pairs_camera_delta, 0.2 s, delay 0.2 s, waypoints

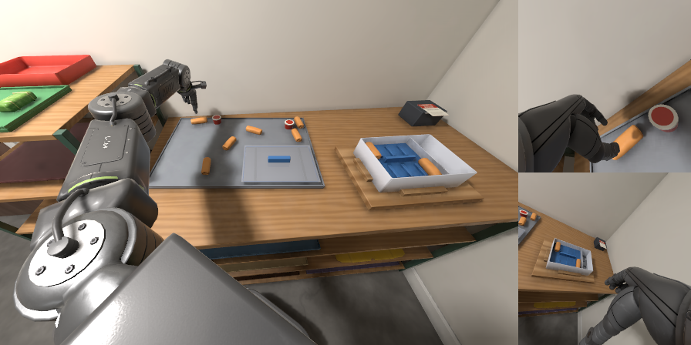R 454 23 87, 0 66 75, 54 -63 56, 81, tips 13 -10 103, 18 89 104, 3 90 105, -11 90 102, -24 88 86. L -281 -285 770, 0 66 75, 21 73 -65, 19, tips 13 -17 104, 12 -62 105, 6 -36 62, -8 -34 56, -18 -33 50. Base. Head 33 48. Camera 470, 0 -66 -75

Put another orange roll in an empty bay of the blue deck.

R: position x=+0 y=+0 z=+0 rotation rx=+0.1 ry=+0.0 rz=+0.0 | L: position x=-2 y=+21 z=+23 rotation rx=+0.2 ry=+0.4 rz=+0.1 grip=+4 thumb thumb_x=+0 thumb_y=+3 thumb_z=+0 index index_x=+1 index_y=-2 index_z=+0 middle middle_x=+0 middle_y=+0 middle_z=+0 little little_x=+0 little_y=+0 little_z=+0 | base forward=+0 left=+0 turn_left=+0.0 | head pan=-0.4 tilt=-0.2
